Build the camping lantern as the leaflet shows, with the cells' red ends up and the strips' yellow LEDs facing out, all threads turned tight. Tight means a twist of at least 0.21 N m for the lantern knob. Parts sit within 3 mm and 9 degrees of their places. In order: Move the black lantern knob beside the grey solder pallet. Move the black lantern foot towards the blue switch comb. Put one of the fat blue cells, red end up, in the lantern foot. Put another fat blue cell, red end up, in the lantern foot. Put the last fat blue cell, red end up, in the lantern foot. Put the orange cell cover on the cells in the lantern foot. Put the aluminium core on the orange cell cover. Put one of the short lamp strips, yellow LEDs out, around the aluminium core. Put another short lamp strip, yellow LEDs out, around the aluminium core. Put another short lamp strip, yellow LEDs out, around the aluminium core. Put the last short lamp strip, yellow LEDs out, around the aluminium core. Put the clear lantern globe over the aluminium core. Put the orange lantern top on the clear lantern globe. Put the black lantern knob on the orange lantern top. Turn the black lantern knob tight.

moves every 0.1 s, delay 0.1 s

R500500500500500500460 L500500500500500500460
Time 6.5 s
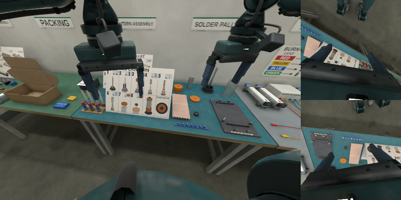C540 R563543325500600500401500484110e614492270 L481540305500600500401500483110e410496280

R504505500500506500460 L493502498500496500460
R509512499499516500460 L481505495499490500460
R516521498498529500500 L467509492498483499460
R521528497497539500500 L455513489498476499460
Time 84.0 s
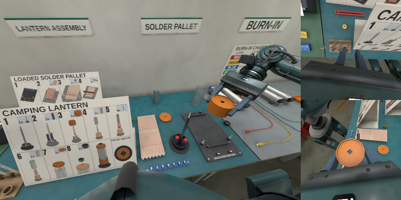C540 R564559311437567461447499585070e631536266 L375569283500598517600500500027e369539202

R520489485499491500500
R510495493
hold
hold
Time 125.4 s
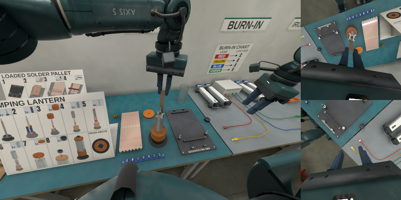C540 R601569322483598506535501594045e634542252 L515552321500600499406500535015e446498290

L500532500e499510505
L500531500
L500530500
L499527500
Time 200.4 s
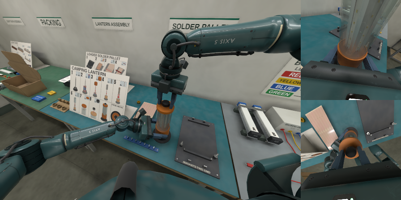C540 R517566323500600500591500459040e590504304 L522608323595531506506500400070e408577279

R500500500500442501500
R501500500500442500500e502508503
R500500500501442500500
R500500500501442501500
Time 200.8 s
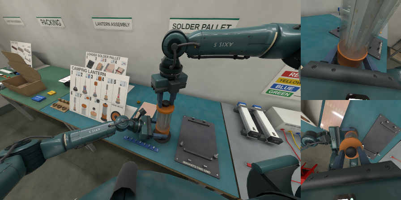C540 R517566323500600500591500542040e591508306 L522608323595531506506500400070e408577279

R500500500500442501500
R501500500500442500500e501508503
R500500500500442500500
R500500500500442501500
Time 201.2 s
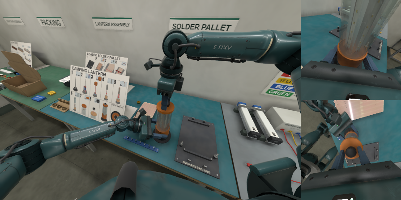C540 R517566323500600500538500592040e591512308 L522608323595531506506500400070e408577279

R500500500500442501500
R500501500501442501500e500507502
R500501500501442501500
R500500500500442500500
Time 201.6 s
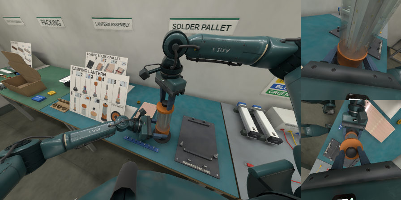C540 R517566323499600500446500584040e592516309 L522608323595531506506500400070e408577279

R500500500500442500500e498507503
R500500500500442500500
R501500500501442501500
R500500500500442501500e499507502
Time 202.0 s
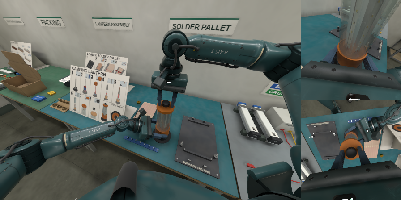C540 R517566323500600499401500515040e591520310 L522608323595531506506500400070e408577279

R500500500500442500500
R500500500501442500500
R500500500501446501500e499504501
R500500500500465500500
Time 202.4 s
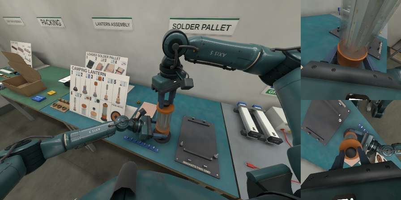C540 R517566323500600500417500444040e591523311 L522608323595531506506500400070e408577279

R500500500
hold
hold
R500500500500500500485
hold
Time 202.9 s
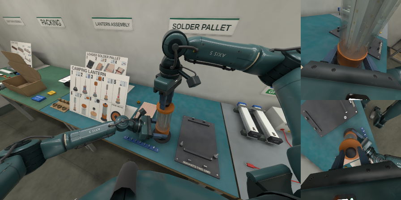C540 R517566323500600500438500422040e591523311 L522608323595531506506500400070e408577279

hold
hold
R500500500500504500500
R500500500500524500500
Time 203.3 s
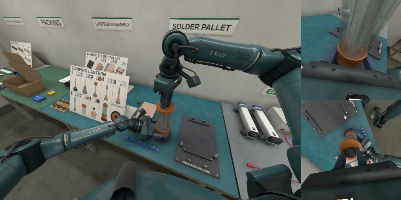C540 R517566323501600500438500422029e591523311 L522608323595531506506500400070e408577279

R500500500500546500500
R500500500500557500500
R499500500499558499500e500491498
R499500500499558499500
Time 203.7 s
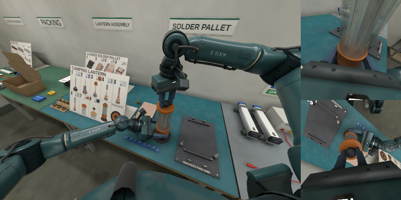C540 R517566323500600500406500466029e591522311 L522608323595531506506500400070e408577279

R500500500500558499500
R500500500500558499500
R500500500499559499500e501490497
R500500500499559499500
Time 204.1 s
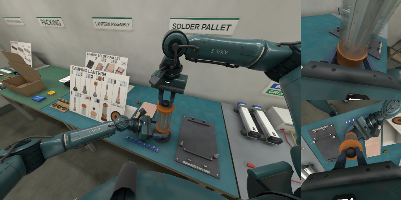C540 R517566323500600500408500539029e591519310 L522608323595531506506500400070e408577279

R500500500500559499500
R500500500499559499500
R500500500499558499500e500490497
R500500500499559499500
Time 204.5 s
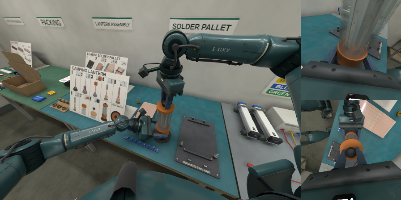C540 R517566323499600500480500598029e591515309 L522608323595531506506500400070e408577279

R500500500499559499500
R501500500499559500500
R501500500499558500500e500490496
R500500499499558500500
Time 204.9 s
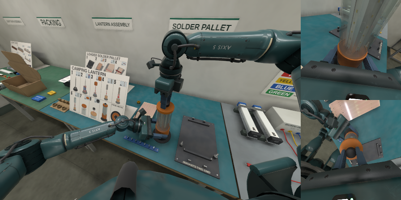C540 R517566323500600501561500579029e591512307 L522608323595531506506500400070e408577279

R500500499499559499500
R500500499499558500500
R500500499499558500500e498488495
R500500499499558500500
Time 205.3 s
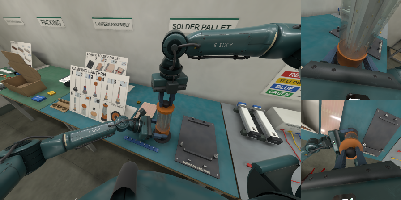C540 R517566323500600501600500505029e591508306 L522608323595531506506500400070e408577279

R500500499499559499500
R500500499499558499500
R500500499499559499500
R499500498499559499500e495486494
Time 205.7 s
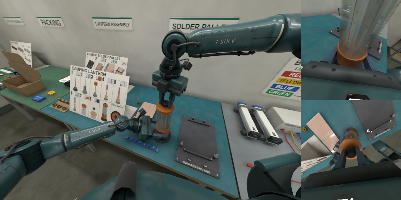C540 R517566323500600501577501436029e590503304 L522608323595531506506500400070e408577279

R499500498499555499500
R499500499499535500500
hold
hold
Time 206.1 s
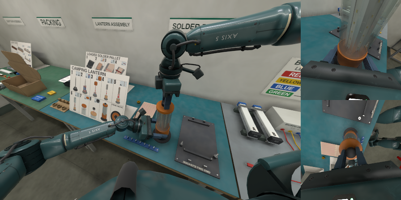C540 R517566323500600501504501400029e589498302 L522608323595531506506500400070e408577279

R499500499499500500500
hold
hold
R500500499499499500511
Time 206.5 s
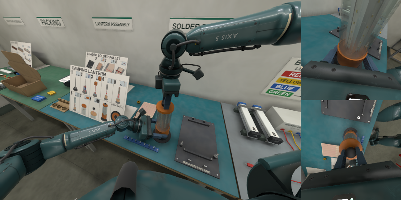C540 R517566323500600501502501400029e588498302 L522608323595531506506500400070e408577279

hold
hold
hold
R499500501500496500500
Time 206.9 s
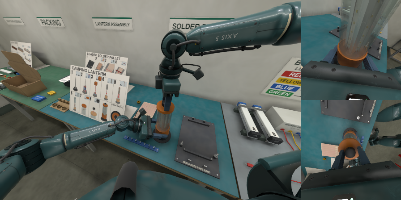C540 R517566323500600500502500400040e589498302 L522608323595531506506500400070e408577279

R500500501500477500500
R500500500500456500500
R500500500500445501500e504511505
R500500500501443501500
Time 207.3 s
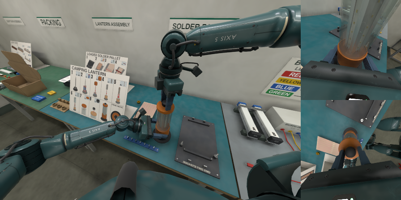C540 R517566323501600500534500406040e589500303 L522608323595531506506500400070e408577279

R500500500501443501500
R500501501501443500500
R500501501500443500500e501509504
R500500500500443500500
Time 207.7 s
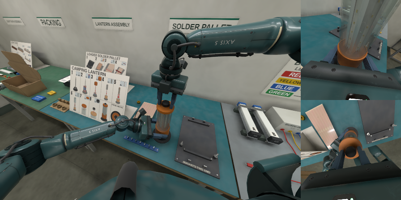C540 R517566323500600500588500453040e590505305 L522608323595531506506500400070e408577279

R500499500500443501500
R500500500501444501500
R501500500501443501500e502509503
R500500500500443500500
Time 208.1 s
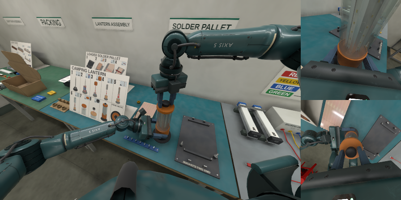C540 R517566323500600500594500534040e591510307 L522608323595531506506500400070e408577279

R500500500500444500500
R500501500500443501500e501508502
R501501500500443501500
R500500500501443501500
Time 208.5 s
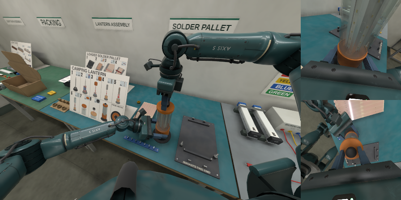C540 R517566323500600500528500596040e591513308 L522608323595531506506500400070e408577279

R500500500501443500500
R500500500500443500500e500504502
R500500500500443500500
R500500500500444501500
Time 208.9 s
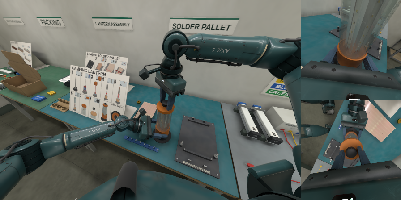C540 R517566323500600500448500585040e591517309 L522608323595531506506500400070e408577279

R500500500500443501500
R500500500500443501500
R500500500501443500500e499506502
R500500500501443500500
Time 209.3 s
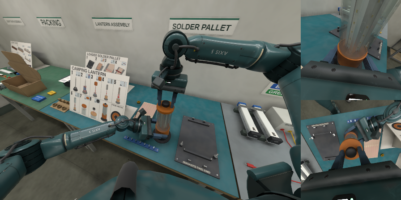C540 R517566323500600499402500519040e591521310 L522608323595531506506500400070e408577279

R500500500500443500500
R500501500500447500500e500503501
R500501500500467500500
R500500500500488500500
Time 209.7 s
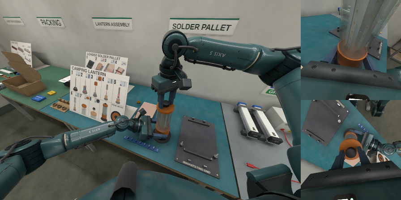C540 R517567323500600500419500441040e591523311 L522608323595531506506500400070e408577279

hold
hold
R500500500500500500485
hold
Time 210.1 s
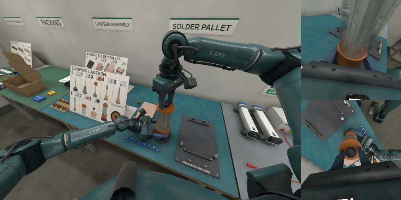C540 R517567323501600500426500433040e591523311 L522608323595531506506500400070e408577279

hold
hold
R500500500500504500500
R500500500500523500500
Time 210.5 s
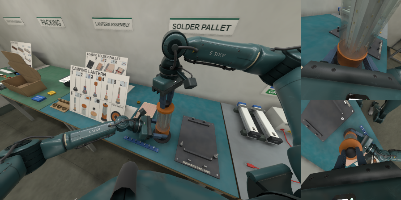C540 R517567323501600500426500432029e591523311 L522608323595531506506500400070e408577279

R500500500500545500500
R500500500500555500500
R501500500500557499500
R501500500499557499500e501491497
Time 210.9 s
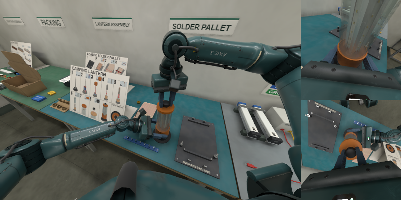C540 R517567323500600500401500490029e591522311 L522608323595531506506500400070e408577279

R501500500499557499500
R501500500500557499500
R501500500500557499500
R501500499499557499500e500490497
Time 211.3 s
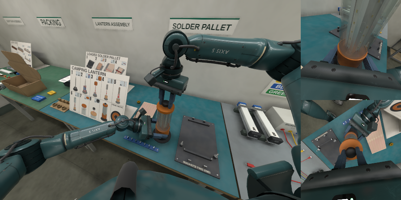C540 R517566323499600500426500567029e592518310 L522608323595531506506500400070e408577279

R501500499499558499500
R501500499499557499500
R500500499499557499500
R500500499499557499500
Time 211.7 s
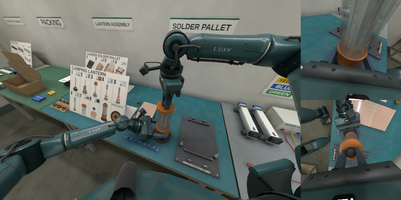C540 R517566323499600500490499599029e592515308 L522608323595531506506500400070e408577279

R500500499499557499500e499490497
R500500499498557500500
R500500499499557500500
R500500499499557500500e498488496
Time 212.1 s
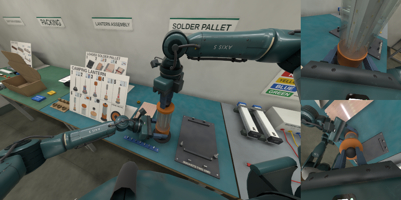C540 R517566323499600501575500567029e591511307 L522608323595531506506500400070e408577279

R500500498499557500500
R500500498499557500500
R499501499498557500500
R499501499498557500500
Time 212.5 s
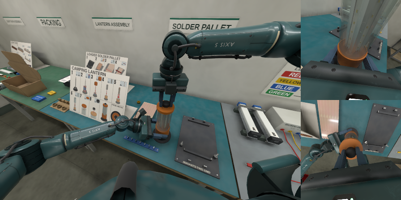C540 R517567323500600501600500499029e591507306 L522608323595531506506501400070e408577279

R499501499499557499500e496488496
R499501499499557499500
R499501499499557499500
R500501499499557499500
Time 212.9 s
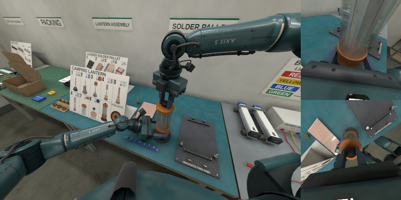C540 R517567323500600501567501425029e590503304 L522608323595531506506500400070e408577279

R500501499499553499500e495487495
R499501499499534500500
hold
hold
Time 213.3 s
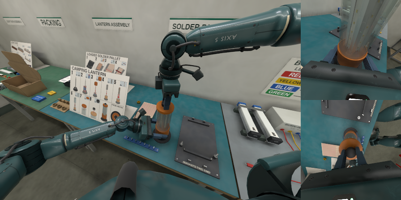C540 R517567323500600501501501400029e589498302 L522608323595531506506500400070e408577279

hold
R499501499499500500511
hold
hold
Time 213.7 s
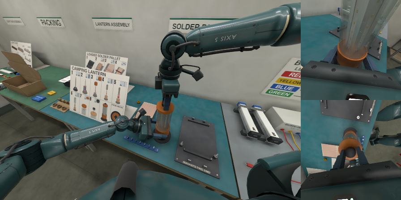C540 R517567323501600501500501400038e588498302 L522608323595531506506500400070e408577279

hold
R500499500500487500500
R500499500500465500500
R501500501500449501500
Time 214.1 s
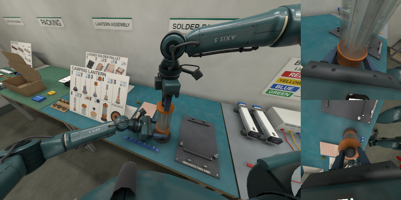C540 R517567323501600500507500400040e588499302 L522608323595531506506500400070e408577279

R501501501500444501500
R500500500501443500500e503509504
R500500500501443500500
R500500500500443500500
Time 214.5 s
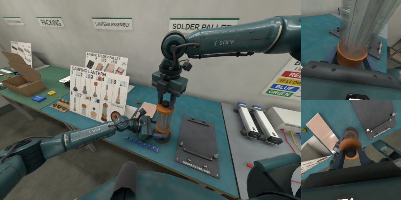C540 R517567323500600501582500443040e590504305 L522608323595531506506500400070e408577279

R500500500500443501500
R500500500500443501500e503508502
R500500500501443501500
R500500500501443501500
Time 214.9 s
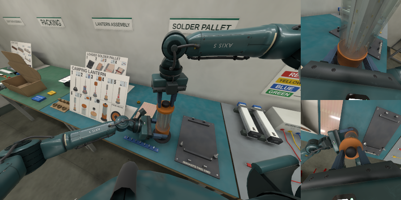C540 R517567323500600500597500523040e591508306 L522608323595531506506500400070e408577279

R501501500500443500500
R501500500500443500500e501508503
R500500500501443501500
R500500500501443501500
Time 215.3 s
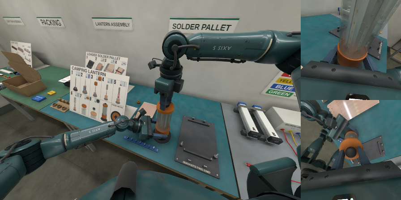C540 R517567323500600500557500582040e591512308 L522608323595531506506500400070e408577279

R500501500500443500500e499507503
R500500500500443500500
R500500500500443501500
R500500500500443501500
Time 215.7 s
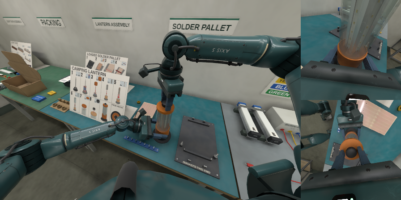C540 R517567323500600500467500595040e592516309 L522608323595531506506500400070e408577279

R500500500501443500500e499506502
R500500500501443500500
R500500500500443500500
R500500500500443500500e499505502
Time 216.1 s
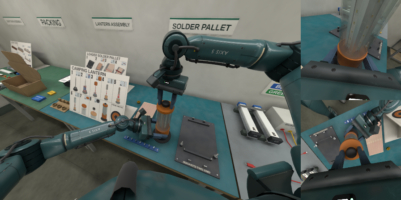C540 R517567323500600500413500548040e591519310 L522608323595531506506500400070e408577279

R500500500500443501500
R500500500500443501500
R500501501500443500500
R500500501501443500500e498505502
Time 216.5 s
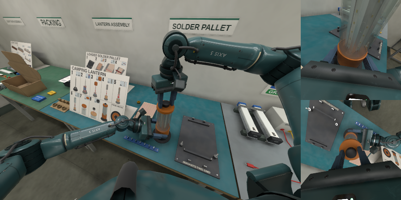C540 R517567323500600499405500468040e591522311 L522608323595531506506500400070e408577279

R500500500500443500500
R501500499500455500500
R500501500500478500500
R500500500500494500500
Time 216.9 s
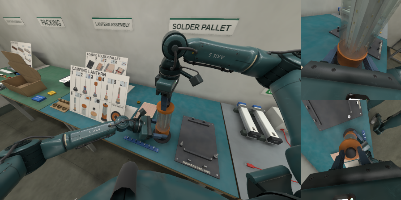C540 R517567323501600500455500411040e590525312 L522608323595531506506500400070e408577279

hold
hold
R500500500500500500482
hold
hold
